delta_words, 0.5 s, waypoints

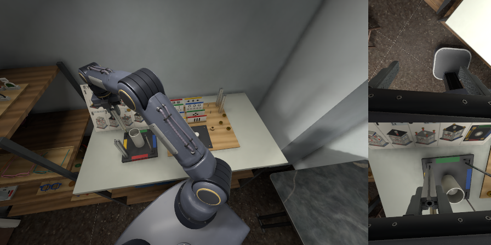R -349 527 472, 0 100 0, 98 0 19, 22. L -547 428 36, 0 100 0, 74 0 67, 110. Base. Head -42 52. Camera 1601, 0 79 62, 100 0 0

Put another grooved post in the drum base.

R down 77 tipaway 0 close 9 L right 0 tipaway 0 B500500500
